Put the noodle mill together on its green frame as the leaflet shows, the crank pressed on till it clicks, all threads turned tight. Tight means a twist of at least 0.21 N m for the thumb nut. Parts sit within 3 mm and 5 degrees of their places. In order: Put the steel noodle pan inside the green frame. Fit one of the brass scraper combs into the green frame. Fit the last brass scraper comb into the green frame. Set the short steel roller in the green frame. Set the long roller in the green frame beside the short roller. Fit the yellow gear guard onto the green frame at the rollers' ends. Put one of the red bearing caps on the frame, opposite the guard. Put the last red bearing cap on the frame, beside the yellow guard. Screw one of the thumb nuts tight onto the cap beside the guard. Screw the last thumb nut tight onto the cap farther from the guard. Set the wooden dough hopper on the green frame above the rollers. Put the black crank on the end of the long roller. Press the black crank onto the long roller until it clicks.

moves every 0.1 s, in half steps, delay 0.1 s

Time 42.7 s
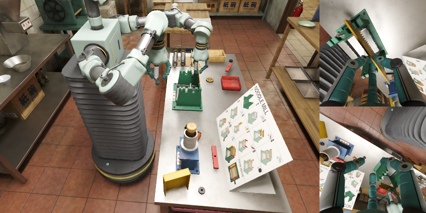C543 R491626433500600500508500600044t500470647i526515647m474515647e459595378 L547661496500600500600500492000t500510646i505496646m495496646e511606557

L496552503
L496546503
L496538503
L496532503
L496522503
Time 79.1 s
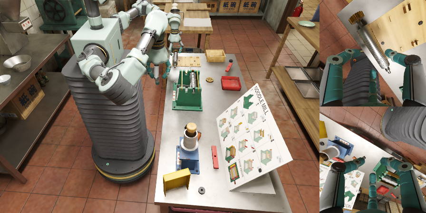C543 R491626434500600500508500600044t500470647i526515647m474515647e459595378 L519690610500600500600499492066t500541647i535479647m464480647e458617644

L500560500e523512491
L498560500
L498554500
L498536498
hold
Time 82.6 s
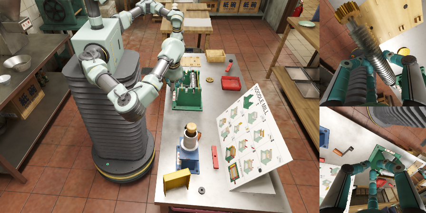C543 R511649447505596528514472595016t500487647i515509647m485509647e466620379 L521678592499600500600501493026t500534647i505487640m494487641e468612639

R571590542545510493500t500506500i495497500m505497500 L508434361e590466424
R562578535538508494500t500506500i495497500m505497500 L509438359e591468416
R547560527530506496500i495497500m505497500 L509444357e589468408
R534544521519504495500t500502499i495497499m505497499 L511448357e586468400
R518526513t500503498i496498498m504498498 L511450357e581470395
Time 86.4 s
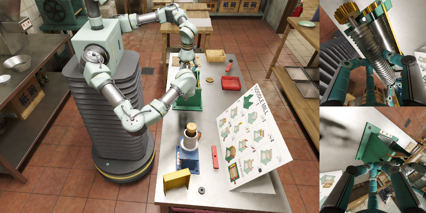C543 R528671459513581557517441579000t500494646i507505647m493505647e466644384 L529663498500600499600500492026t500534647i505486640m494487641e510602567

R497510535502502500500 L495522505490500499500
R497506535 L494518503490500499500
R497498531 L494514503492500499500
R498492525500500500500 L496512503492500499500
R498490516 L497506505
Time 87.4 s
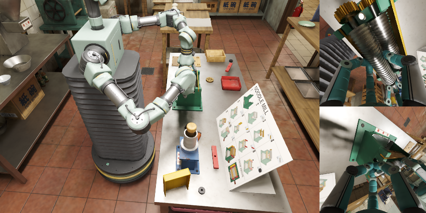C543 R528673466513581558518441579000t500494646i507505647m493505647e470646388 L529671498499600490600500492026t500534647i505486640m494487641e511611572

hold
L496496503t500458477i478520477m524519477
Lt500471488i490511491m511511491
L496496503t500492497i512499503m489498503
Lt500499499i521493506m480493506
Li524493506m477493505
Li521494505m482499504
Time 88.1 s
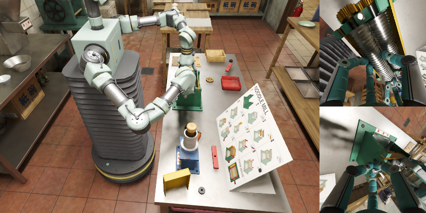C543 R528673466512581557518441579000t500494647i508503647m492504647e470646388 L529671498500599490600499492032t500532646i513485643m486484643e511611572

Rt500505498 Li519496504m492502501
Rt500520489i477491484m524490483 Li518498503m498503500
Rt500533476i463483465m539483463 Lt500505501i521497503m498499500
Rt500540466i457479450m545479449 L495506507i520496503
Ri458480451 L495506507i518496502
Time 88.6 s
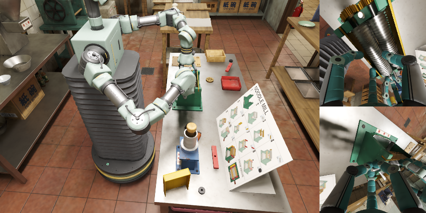C543 R528675466512581557518441579000t500494647i508501646m490500647e470647388 L529670498500600490600499492052t500534646i529483645m470483647e511610572

Ri458480452m543483452 L495504507t500501500i516496503
R498480500t500539467i458480453m543483453 L493498509i513496502m499500500
R498488500 L493486509i510496503
R498496500 L493478507i507496502
R498502498 L495468505i501499501
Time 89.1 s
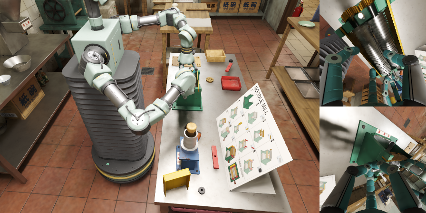C543 R528675466512581558518441579000t500494647i507500645m491496645e470647388 L529669498500600491600499492065t500537647i543480648m468482647e511609572

R498510498 L494468503i490502499
R498516498 Li487503498
R498522498
R498526498i460478453 Li494501499
R498528498
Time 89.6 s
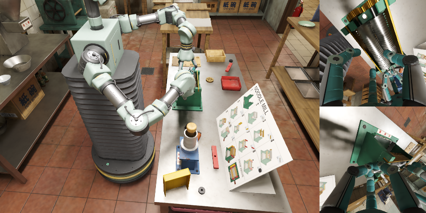C543 R528677466513580558517440579000t500496646i506502645m491497645e469648388 L528664499500600490600499492060t500537647i535481647m468482647e511606573

R498528498
R498530498 L498498502
R498528498
R498524498494500503500t500536468
R497516496488500504500
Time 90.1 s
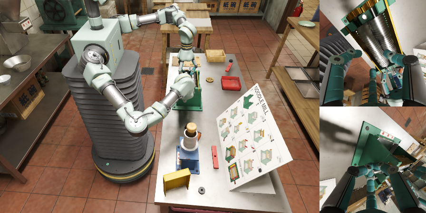C543 R528682466513580558517440579000t500496646i505503645m491497645e468651388 L529664499500600490600499492058t500537647i532481647m468482647e511606572

R497508492479500505500
R497504490469502509500
R494500489463502510500i462476454
R494496489459502510500
R496494488459500510500
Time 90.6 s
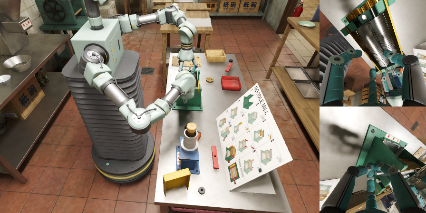C543 R528683464511588547519452586000t500497646i503505645m491497645e472647390 L529664499500600490600500492058t500537647i532481647m468482647e511606572

R497492490459500510500
R497492490463500510500t500531474i467478463m539485462
R497492492469500507500t500526479i472481471m534489470
R497494494476500504500t500520485i478485480m528492479
R498496498486500502500t500515490i484489487m521496486
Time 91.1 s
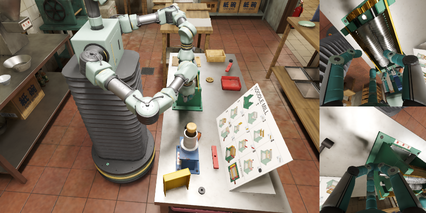C543 R528683461505597523521476595000t500497646i503505645m491497645e480637395 L529664499500600490600500492058t500537647i532481647m468482647e511606572

Rt500508494i492494493m513500493
Rt500502498i499499499m504505499
Rt500501498i499500499m503505499
hold
R498492500t500501499i498500499m504503499 L498494502t500504500i503499500m497498500
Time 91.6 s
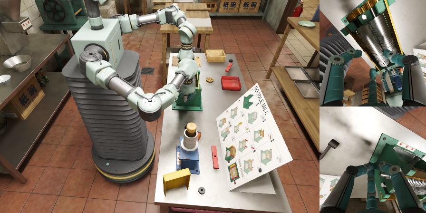C543 R528683461504598517522482596000t500495646i507506646m489501646e482635396 L529664499500600490600499492058t500537647i532481647m468482647e511606572

R498470500 L498480502500496500500t500512500i510494500m489494500
R493442497500498500500t500497501i502502502m498504502 L498462502500488502500t500520500i517490500m483490500
R475416480498490498500t500498501i501501502m499503502 L498438500503466504500t500524500i522487500m478487500
R451400459497476496500i500501501m500502501 L496422501505442505500t500526499i524487499m477486499
R430396438493452493500t500501500i498499500m502499500 L496408501507412505500t500519499i518490499m482490499
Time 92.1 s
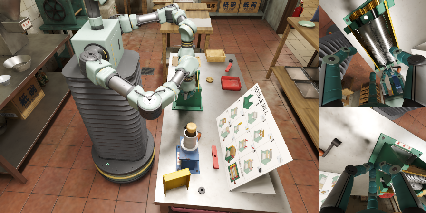C543 R527676460504598517521482596004t500493646i508507647m489506647e482631395 L529660499499600491600500497095t500557647i548472647m452472647e510604572

R418396425491426491500i497498500m503498500 L496404501507388507500t500512499
R411400420488400488500i497497500m503498500 L496406501509370507500
R409404419486380488500t500498500m504498499 L498412500509364507500t500501500
R407408417484366488500t500505497i491494494m509495494 L498424500509370505500
R407410417482360490500t500521486i474484477m526485478 L498436502507382503500
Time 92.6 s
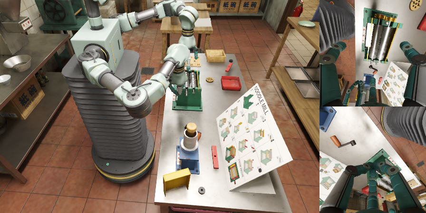C543 R513657446503599513472489595001t500493646i506506648m492505648e471615383 L529643499500600496577503564136t500577646i565462646m435463646e508593568

R409410417485358492500t500526481i469481469m531482470 L496450503506408501500
R409414421485360494500t500518487i476486479m524487480 L496462503504434499500
R416422428488372498500t500511493i484490488m516492489 L496476503502462500500
R426432436488388500500t500505497i492495494m508496495
R442446450490416501500t500499500i499499499m501500499
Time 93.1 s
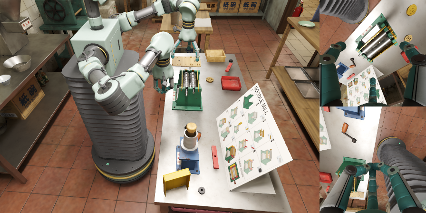C543 R497642431501600505410499543000t500495644i504504646m494503645e453600373 L529634499500600500529500596135t500576646i565462646m435463646e507587565

R456460464494440501500t500496501i501500501m498501501
R473476480496466501500t500499501m500501501
R486486490t500499501
Rt500501501i499499500m502500501
Rt500502500m503499500
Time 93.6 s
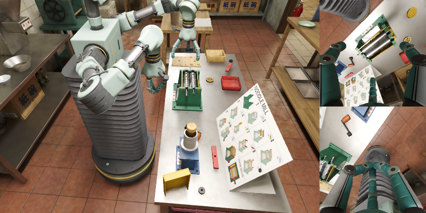C543 R487633421500600501400500495002t500491646i506505647m492505647e444596370 L529633499500600500524500597135t500576646i565462646m435463646e507587564

Rt500503500
Rt500506496i490494493m510495493
Rt500521485i472484476m527485476 B500499500
Rt500516489i477487482m522488482 B499496502
Rt500508495i486492491m513493491 B498491504
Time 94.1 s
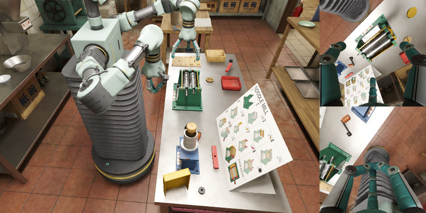C543 R487633421500600500400500495000t500494645i505504646m494503646e444596370 L529633499500600500524500597135t500576646i565462646m435463646e507587564

R496498501t500501499i495497497m504498497 B497485506
Rt500499500i498498499m502499499 B497480507
Rm502499499 B496474509
Ri497498498 B495470511
Rt500502499 B494465513
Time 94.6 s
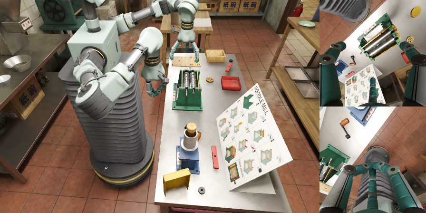C543 R487633414500600500400500492000t500492646i506504646m493504646e445596363 L526633493500600500522500598135t500576646i565462646m435463646e504587559

B494461514
B493456515
L498498500 B492452517
B491448519
B491445520
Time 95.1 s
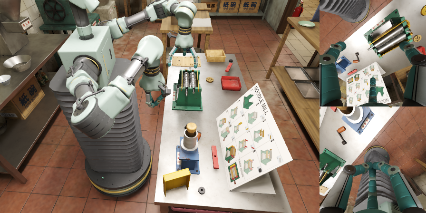C543 R487633398500600500401500487000t500492645i506504646m493504646e447596345 L522633478500600500516500599135t500576646i565462646m435463646e496587543

Rt500503499 B491442521
Ri496498498m504499498 B491439522
B490436524
B490434524
B490432525
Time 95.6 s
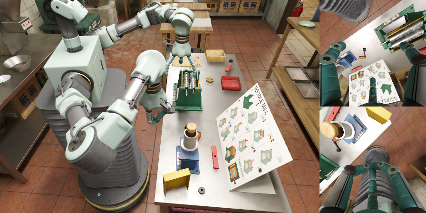C543 R488633374500600500402500479000t500492646i506504646m493504646e453596320 L518633457500600500509500600135t500576646i565462646m435463646e487587521

B489430525
B489429526
B489428526
B489428526
B489428526
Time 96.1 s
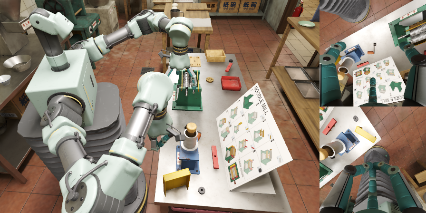C543 R492633347500600500404500470000t500492646i506504646m493504646e462596290 L514633432500600500500500600135t500576646i565462646m435463646e478587493

B489429526
B489430526
B489431525
B490432524
B490434524
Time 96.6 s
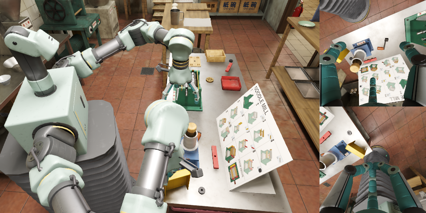C543 R499633320500600500408500462000t500492646i506504646m493504646e474596261 L513633407500600500491500600135t500576646i565462646m435463646e471587465

B490437523
B490440522
B491443521
B492446520
Ri495498498 B492450518
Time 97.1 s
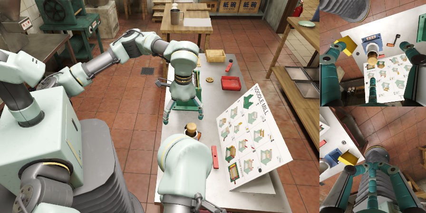C543 R506633297500600500411500455000t500492646i506504646m493504646e487596236 L513633385500600500483500599135t500576646i565462646m435463646e467587439

B492453517
B493458515
B494462514
B495467512
B495471511
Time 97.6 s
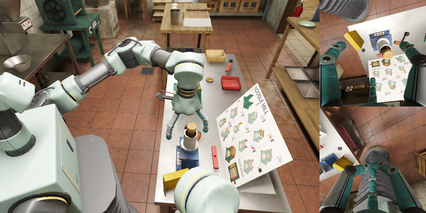C543 R513633282500600500413500450000t500492646i506505647m493504646e497596218 L515633369500600500478500597135t500576646i565462646m435463646e466587420

B496477509
B497482507
B498487504
B499492502
hold
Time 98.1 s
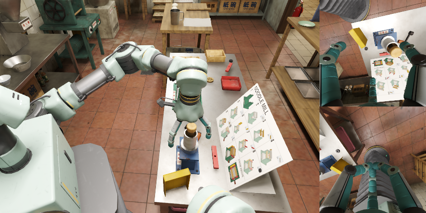C543 R516633275500600500415500448000t500492646i506505647m493504646e503596210 L516633363500600500475500597135t500576646i565462646m435463646e465587411

hold
hold
hold
hold
L491516493
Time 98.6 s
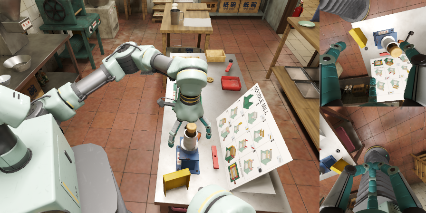C543 R516633275500600500415500448000t500492646i506505647m493504646e503596210 L516633363500600500475500597135t500576646i565462646m435463646e466587410

L484540488
L473572482500498500500
L466592475
L459604470
L459606468500498500500
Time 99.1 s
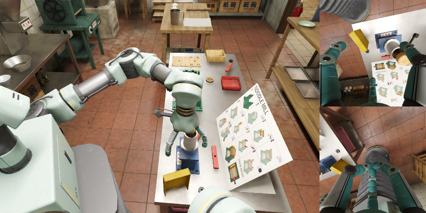C543 R516633275500600500415500448000t500492646i506505647m493504646e503596209 L514642360500600500474500597135t500576646i565462646m435463646e467593412

L461596469
L466584473500498500500
L475564480
L482548487500498500500
L489528494
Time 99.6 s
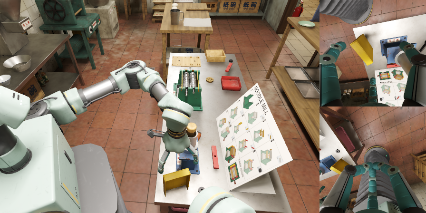C543 R516633275500600500415500448000t500492646i506505647m493504646e503596209 L507661354500600500473500596135t500576646i565462646m435463646e469607413

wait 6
L498498502
Rm505498498
hold
hold
hold
hold
hold
L494518503500498498500
L493536505
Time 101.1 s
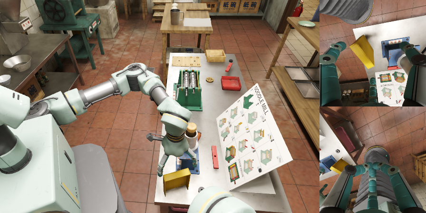C543 R516633275500600500415500448000t500492646i506505647m493504646e503596209 L506664354500600500473500596135t500576646i565462646m435463646e470610413

L493554507
L493560505498498500500
L496560503
Rm504498498 L496554501
L496538501
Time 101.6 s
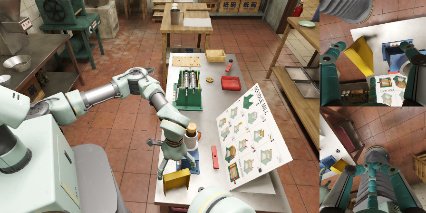C543 R516633275500600500415500448000t500492646i506505647m493504646e503596209 L506673354500600500471500596135t500576646i565462646m435463646e469617415

hold
hold
Lt500495500i496502500m504502500
Lt500487500i489506500m511506500
Lt500488500m511506500
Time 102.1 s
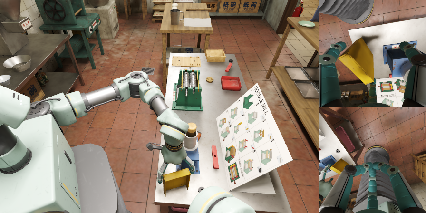C543 R516633275500600500415500448000t500492646i506505647m493504646e503596209 L506679354500600500471500596133t500575647i565463647m435463646e469620415

Lt500492500i490506500m511506500
Lt500495500i500499500m499498500
Lt500496500
Lt500495500
Lt500493500
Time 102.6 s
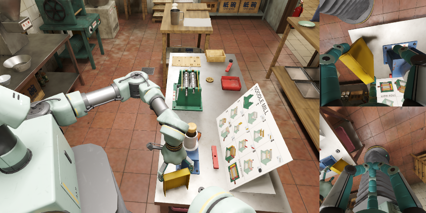C543 R516633275500600500415500448000t500492646i506505647m493504646e503596209 L506679354500600500471500596115t500561647i559467646m441466646e469620415

Lt500493500
Lt500495500
Lt500497500
hold
Lt500498500
hold
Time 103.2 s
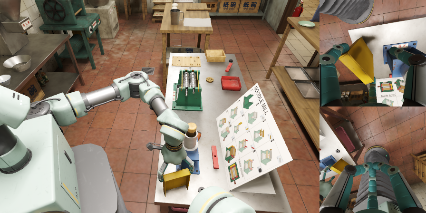C543 R516633275500600500415500448000t500492646i506505647m493504646e503596209 L506679354500600500471500596110t500552647i559466646m440465646e469620415

Lt500505500i499501500m501501500
Li493504501m507504501
Lt500499500i485509502m515509502
Lt500489500i477513501m523513501
Lt500488500i477511501m523512501
Li477509500
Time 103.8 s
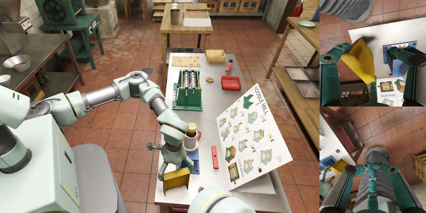C543 R516633275500600500415500448000t500492646i506505647m493504646e503596209 L506678354500600500471500596104t500551647i557472647m442471647e469620415

hold
hold
Li478505500
hold
hold
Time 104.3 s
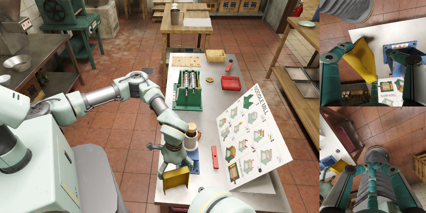C543 R516633275500600500415500448000t500492646i506505647m493504646e503596209 L506678354500600500471500596096t500543647i556476647m442475647e469620415

hold
hold
hold
hold
hold
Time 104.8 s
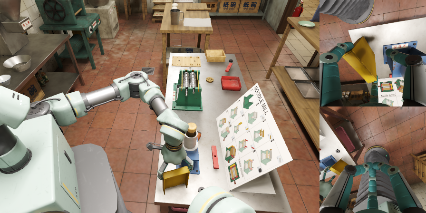C543 R516633275500600500415500448000t500492646i506505647m493504646e503596209 L505678354500600500471500596096t500543647i557476647m442475647e469620415

hold
hold
hold
hold
hold
L498498500
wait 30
L498494502
L499472504
L499442508500502500500
Ri496498498 L503404518500504500500
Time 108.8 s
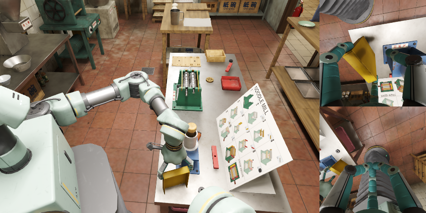C543 R516633275500600500415500448000t500492646i506505647m493504646e503596209 L506678354500600500471500596096t500543647i557476647m442475647e469620415

L508378527500506498500
L512360539500510498500
L513354545500514500500
L515352548500520500500
L516352550500522500500
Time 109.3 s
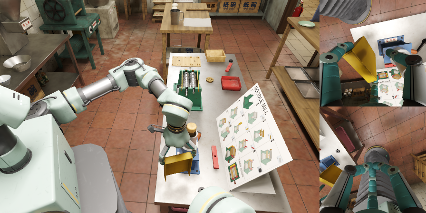C543 R516633275500600500415500448000t500492646i506505647m493504646e503596209 L508657360501600500476500597096t500543647i557476647m442475647e467604417

L518352552500524500500
L516352554500524500500
L518354556500524500500
L519356558500524500500
L519358560500524500500
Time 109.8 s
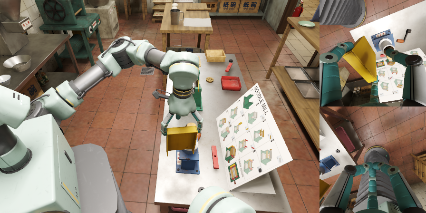C543 R516633275500600500415500448000t500492646i506505647m493504646e503596209 L512629370500600500491500600096t500543647i557476647m442475647e460583416

L519364562502524498500
L520386564502522498500
L519418562502520498500
L513464547500514500500
L507500531500510500500
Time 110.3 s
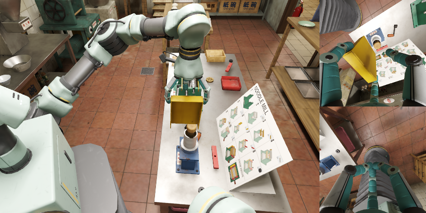C543 R516633275500600500415500448000t500492646i506505647m493504646e503596209 L516605381500600500506500600096t500543647i557476647m442475647e454567409

L502514514
L499512506
hold
hold
hold
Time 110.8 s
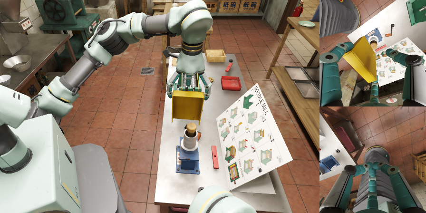C543 R517633275500600500415500448000t500492646i506505647m493504646e503596209 L518605385500600500511500599096t500543647i557476647m442475647e454567409

B500501500
B504506500
B510516501
B517528502
L498502516 B523539502
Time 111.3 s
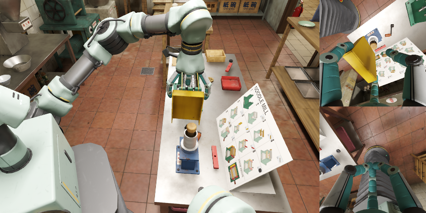C543 R516633275500600501415500448000t500492646i506505647m493504646e504596212 L518605385500600501511499599096t500543647i557476647m442475647e455567412

B529548503
B533554503
B535558504
B535558503
B533555503
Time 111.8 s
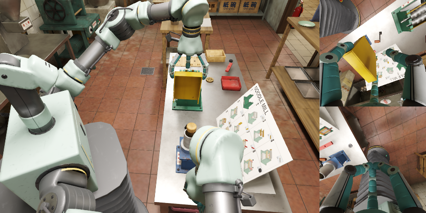C543 R521633307500600500415500447000t500492646i506505647m493504646e508595242 L521606418500600500509500600096t500543647i557476647m442475647e457567441

B530549503
B525541503
B519531502
B512520501
hold
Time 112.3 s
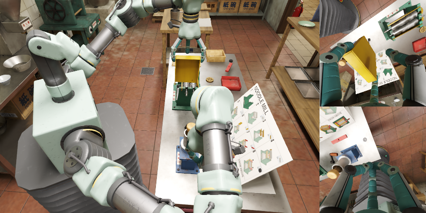C543 R524633336500600500416500446000t500492646i506505647m493504646e512596269 L523606446500600500509500600096t500543647i557476647m442475647e459567468

Ri495498498 B501502500
hold
B501501500
B501502500
B502503500
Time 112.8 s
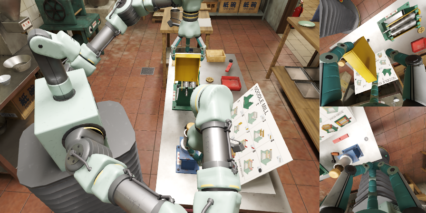C543 R524633336500600501416500446000t500492646i506505647m493504646e512596271 L523605446500600501509499600096t500543647i557476647m442475647e460567470

B502504500
B503504500
B503505500
B503505500
B503505501
